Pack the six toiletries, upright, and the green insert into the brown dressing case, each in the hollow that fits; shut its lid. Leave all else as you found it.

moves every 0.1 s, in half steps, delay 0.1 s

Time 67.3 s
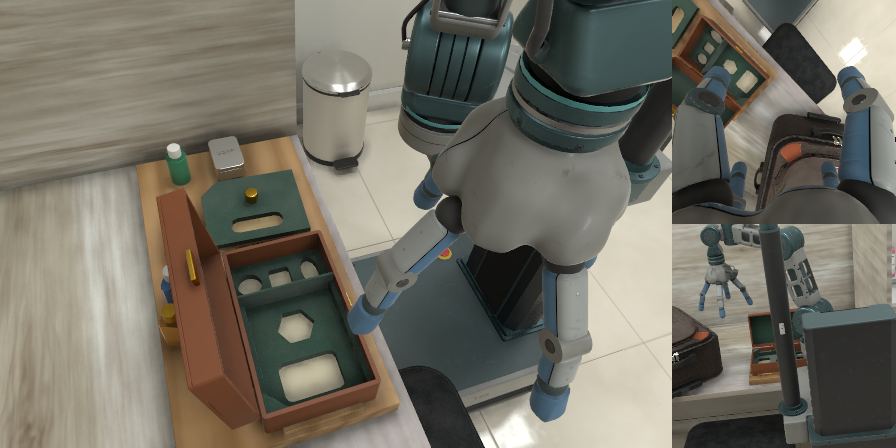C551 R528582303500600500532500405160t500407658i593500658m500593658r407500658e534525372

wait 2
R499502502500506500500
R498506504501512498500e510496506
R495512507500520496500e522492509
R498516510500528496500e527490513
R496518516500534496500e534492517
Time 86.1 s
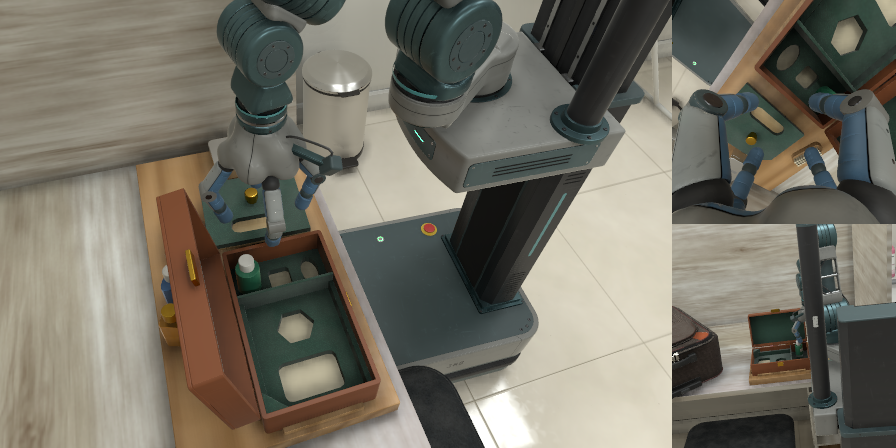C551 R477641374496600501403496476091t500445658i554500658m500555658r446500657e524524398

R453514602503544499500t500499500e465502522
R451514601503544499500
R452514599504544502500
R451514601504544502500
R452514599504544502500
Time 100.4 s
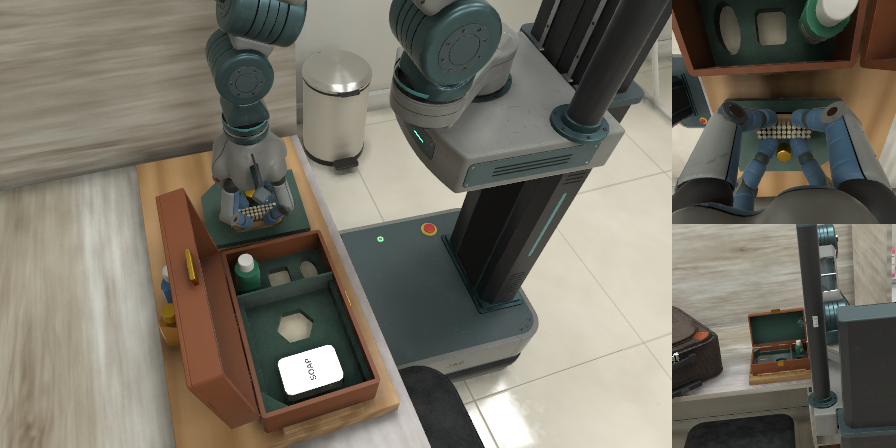C551 R473657383500600500413500549030t500475657i525500657m500524657r475500657e508530396

R500510500
R500512500
R500508500
hold
hold
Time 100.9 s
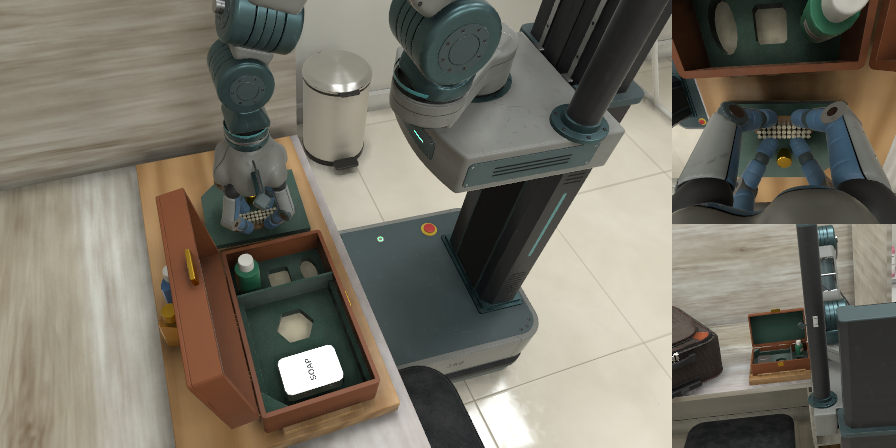C551 R473659383500600500413500549030t500475657i525500657m500524657r475500657e506531395

Rt500507497
Rt500504498i493500497m500493497r507500497
Rt500497499i501500499m500502499r498500499
Rt500493500i507500500m500507500r493500500
Rt500492501i508500501m500509501r492500501
Ri507500501r493500501
Rt500498501i503500501m500503501r497500501
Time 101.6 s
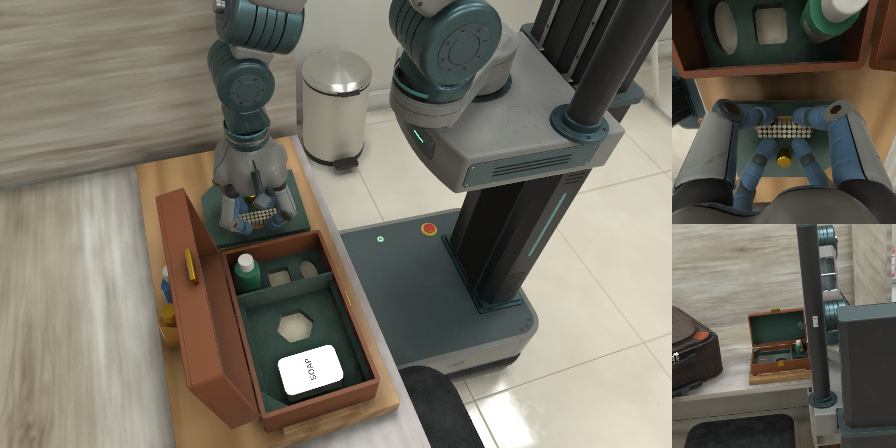C551 R473659383500600500413500549041t500469657i530500657m500530657r470500657e506531395

Rm500501500
R500496500
R500478500
R502456496500498500500t500495500i505500500m500506500r494500500
R507440477501484503500t500483500i517500500m500518500r483500500
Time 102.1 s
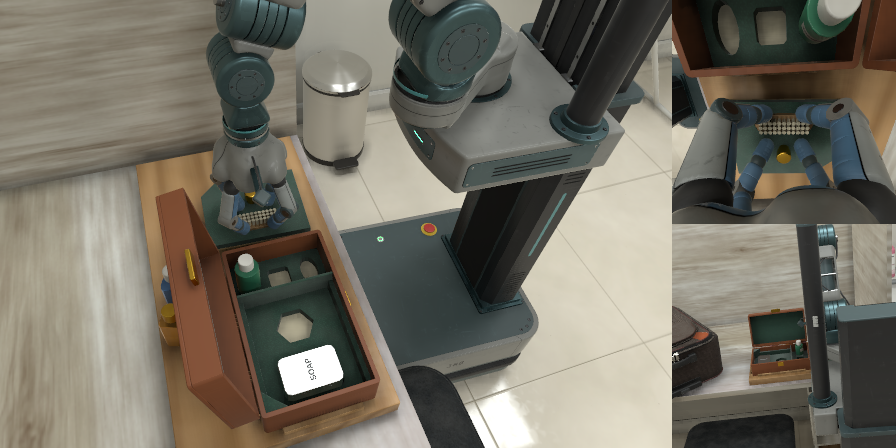C551 R473654383500600500413500549049t500466658i534500658m500534658r466500658e510529396

R514432456500468504500t500472500i528500500m500528500r472500500
R518430436501456507500t500467500i534500500m500533500r467500500
R521428429501448507500
R522428422501446507500t500488499i514500499r486500499
R522426420503446508500
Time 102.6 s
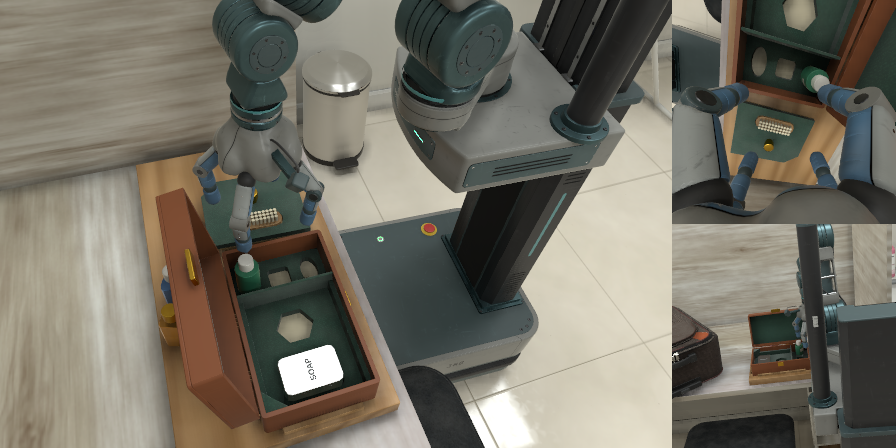C551 R478635367494600499401494511122t500429658i570500658m500570658r430500658e529524397

R522426422503446508500
R522426422505446509500
R522428422506444507500
R521428420506444507500
R512432418507444509500
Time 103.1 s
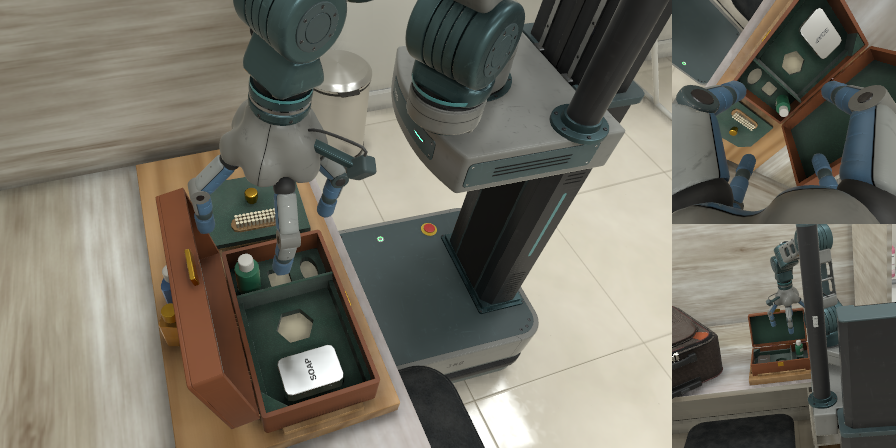C551 R483618348487599499407488466125t500428657i572500657m500571658r428500657e537523396

R501440414507442509500
R477456410507440509500
R455478410505440509500
R441506417503444508500
R441532430503452508500
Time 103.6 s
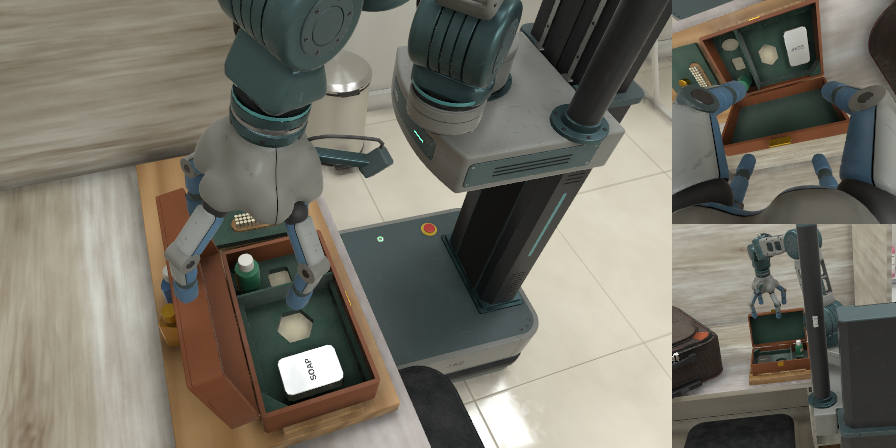C551 R476607323481598495443485419125t500428657i572500657m500571658r428500657e530527383

R457558452502468505500
R476576475500484504500
R491570490
R496552498497498501500
R497528501
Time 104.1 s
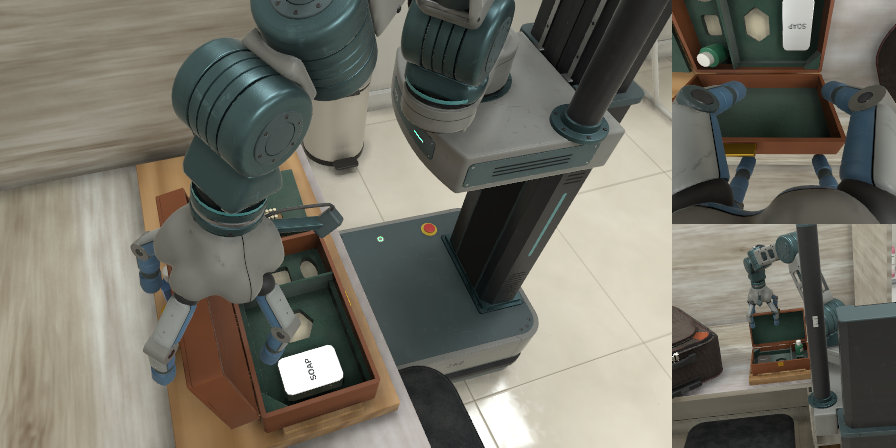C551 R470622316479597493457485411125t500428657i572500657m500571658r428500657e523532375

hold
hold
hold
R519490506501500498500
R540478514502500496500
R555474519502500494500
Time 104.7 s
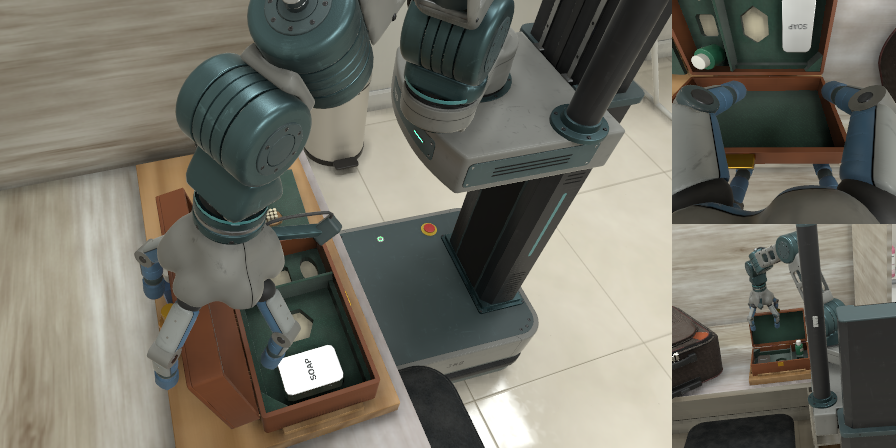C551 R471623317479598493457484411125t500428657i572500657m500571658r428500657e523531376

R562478522504500491500e539482521
R565492521505500489500e535486519
R565508521505500489500
R557530519505500489500
R550546516504500491500
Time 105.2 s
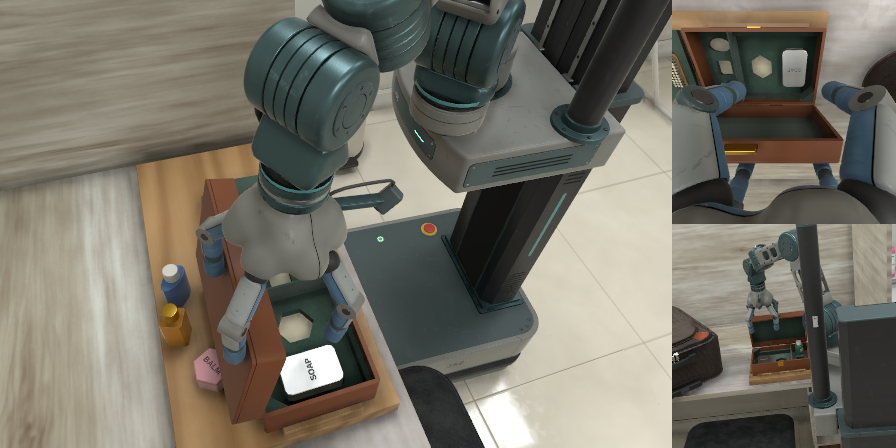C551 R489620323487599496456491411125t500428657i572500657m500572658r428500657e532527382

R546556515501500498500
R543558516497500507500
R542556513492500518500
R536552513491500527500
R528546510491500531500
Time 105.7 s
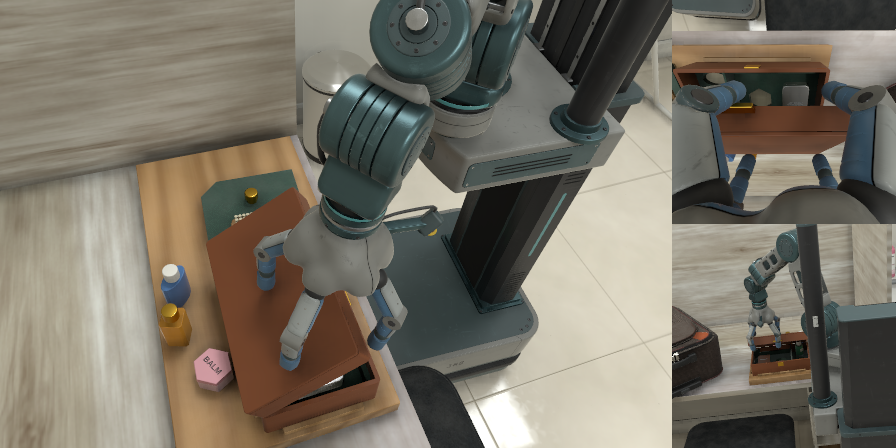C551 R500634326483598494456487411125t500427657i572500657m500572658r428500657e537526381

R520538508489500532500t500501500
R517532507489500532500
R515530506491500531500
R512528503492500529500
R509526504492498525500
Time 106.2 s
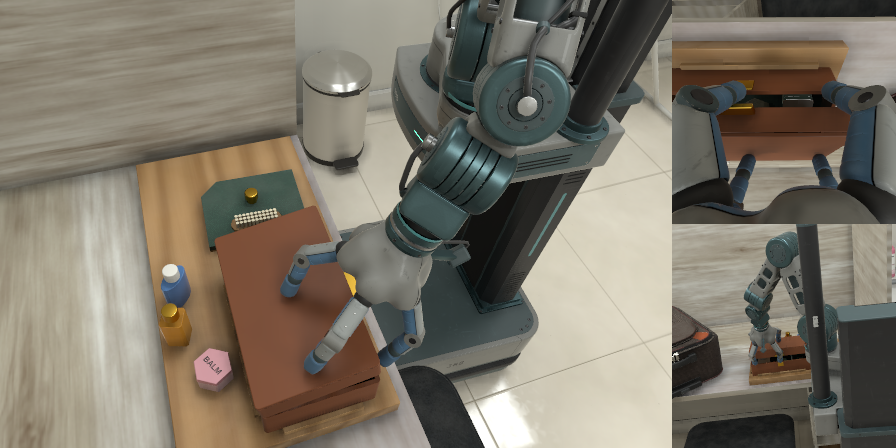C551 R505644328456589486462467413125t500428657i572500657m500572658r428500657e549528374

R507522503494498519500
R504516502496500514500t500501501
R502508501497500507500
hold
hold
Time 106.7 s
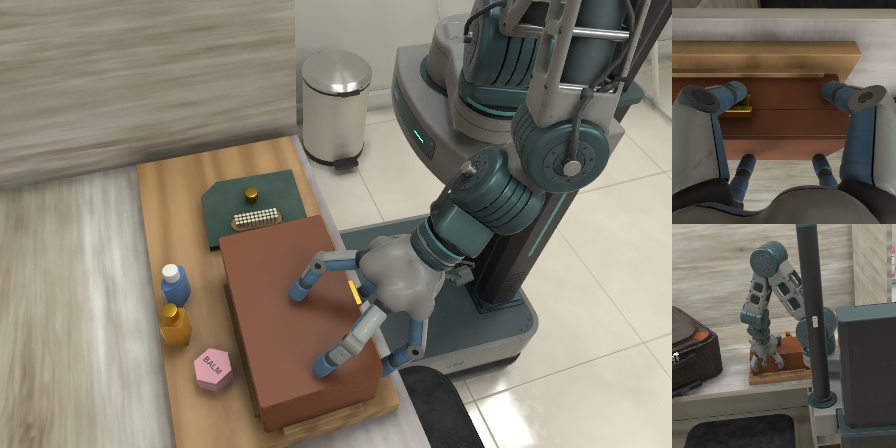C551 R506649328443580481469457415124t500428658i572500657m500572658r428500657e555532365

R514494504503500493500t500499499
R523486507507500483500
R516476509509500473500
R503472503512500466500
R496470498513500464500
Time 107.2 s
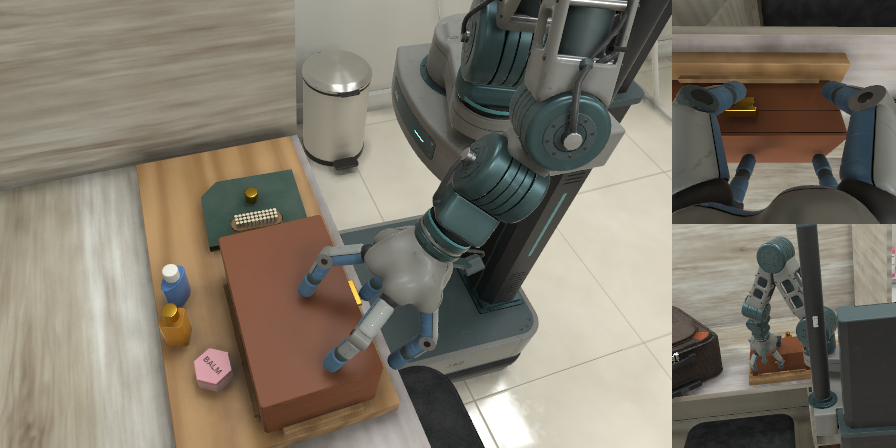C551 R510646330455588485464466413125t500428657i572500657m500572658r428500657e551527375

R492470499513500464500t500507500i494500500m500495500r506500500
R476468512510500465500t500513500i488500500m500489500r512500500
R454468528509500469500t500513500i488500500m500489500r512500500
R430476542507500477500t500513500i488500500m500489500r512500500
R413484548506500485500t500512500i488500500m500489500r512500500
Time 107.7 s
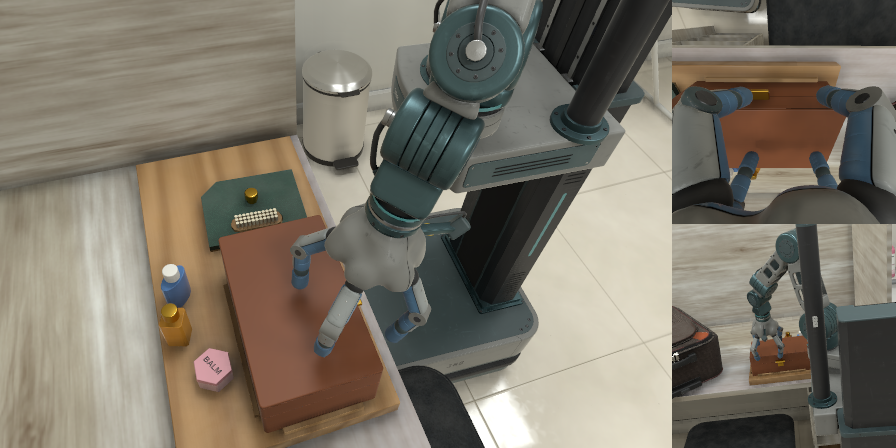C551 R504638334482598494457486411103t500440657i561500657m500562658r439500657e538525386

R399490540505500489500t500512500i488500500m500488500r512500500
R394494531502500490500t500512500i488500500m500488500r512500500
R392500524501500492500t500512500i488500500m500488499r512500500
R393500522503502493500t500512500i488500500m500487499r512500500
R393500522503502493500t500512500i488500500m500487500r512500500
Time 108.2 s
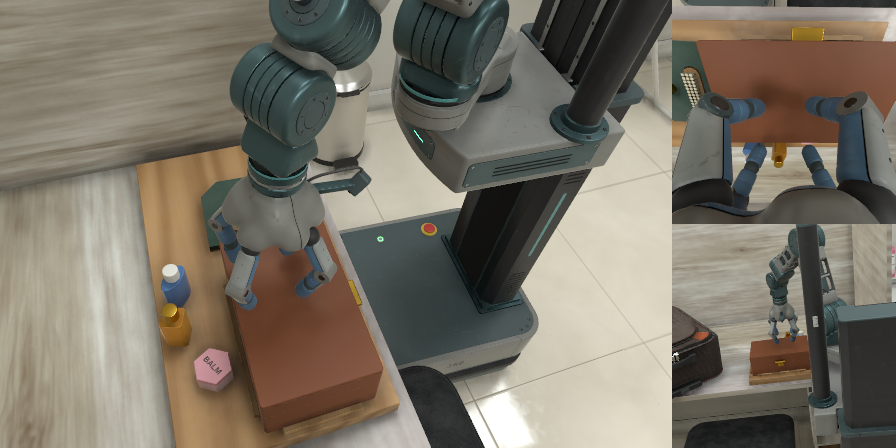C551 R477636343492600497456494410066t500460657i544500658m500545658r456500658e519528387

R394500521501500492500t500512500i488500500m500488500r512500500
R394500521501500492500t500505500i488500500m500488500r512500500
R401502519503500493500t500504500i494500500m500495500r505500500
R434516513t500502500i495500500m500495500r505500500
R467526506501500498500i497500499m500497499r503500499
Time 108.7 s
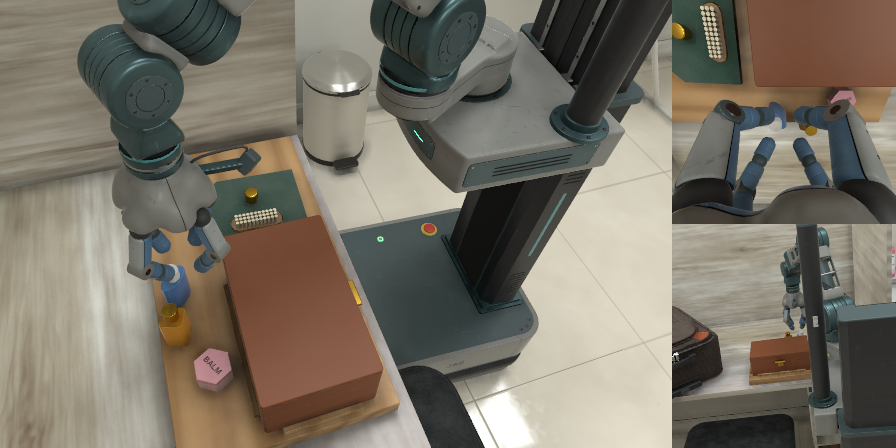C551 R450637348500600500456500410039t500472657i529500658m500530657r471500658e499536386

R488518502t500505498i492500497m500492497r509500497
Rt500501499i497500499m500498499r502500499
R500500500t500503499i494500498m500495499r505500498
Rt500498502i503500502m500502502r497500502
hold
